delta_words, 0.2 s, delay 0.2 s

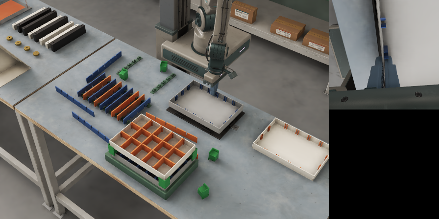R 210 1303 1450, -1 100 -1, -63 -1 -78, 3. Base. Camera 1345, 0 70 72, 100 0 0

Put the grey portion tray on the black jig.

R down 12 tipaway 0 close 2 B500500500
